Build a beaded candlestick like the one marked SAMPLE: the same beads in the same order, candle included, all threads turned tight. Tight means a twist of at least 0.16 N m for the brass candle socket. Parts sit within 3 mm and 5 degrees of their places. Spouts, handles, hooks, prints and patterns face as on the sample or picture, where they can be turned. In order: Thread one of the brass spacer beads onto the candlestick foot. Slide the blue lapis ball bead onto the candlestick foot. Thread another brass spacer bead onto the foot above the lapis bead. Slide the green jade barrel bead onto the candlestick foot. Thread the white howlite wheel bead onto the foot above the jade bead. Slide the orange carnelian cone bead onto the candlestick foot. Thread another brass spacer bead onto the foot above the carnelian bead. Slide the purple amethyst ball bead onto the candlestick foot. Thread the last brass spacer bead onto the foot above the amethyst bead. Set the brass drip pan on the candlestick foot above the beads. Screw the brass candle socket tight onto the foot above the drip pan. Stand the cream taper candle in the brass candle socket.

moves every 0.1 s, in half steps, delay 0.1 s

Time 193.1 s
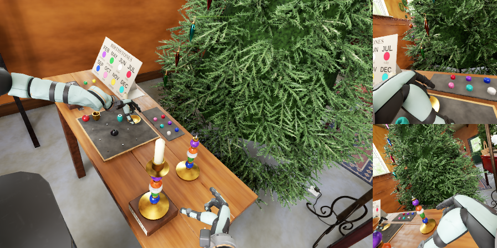C540 R526619320441538571577500564061t513489603i513589604m505536563e496615212 L465650434562578495488504401048t513502604i512420605m505463562e365601394

L455522533494480484500e477512482
L468516524495486491500e487512486
L481508514498492495500
L492502503499496497500
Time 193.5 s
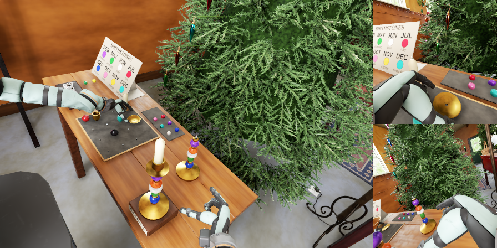C540 R526619320441538571577500564061t513489603i513589604m505536563e496615213 L458654440569572499499500400048t513502604i512420605m505463562e361603391

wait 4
L501496498
hold
L501498498
hold
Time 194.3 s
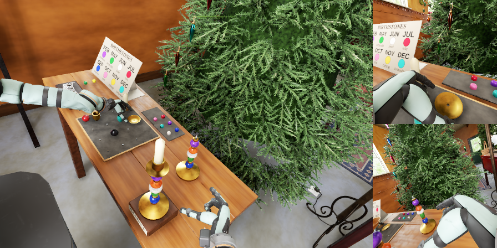C540 R526619320441538571577500564061t513489603i513589604m505536563e496615213 L458654440569572500499500400048t513502604i512420605m505463562e361603390

hold
L505502498
L512508497
L518512499
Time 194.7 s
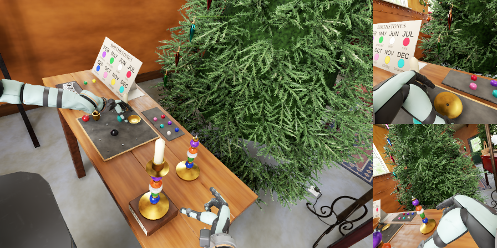C540 R526619320441538571577500564061t513489603i513589604m505536563e496615213 L459655440569572500499500400048t513502604i512420605m505463562e363604390

L518514499t500497500i500504500
L514514497t500494500i500506500
L510510498i500506500
L505502498t500495500i500506500
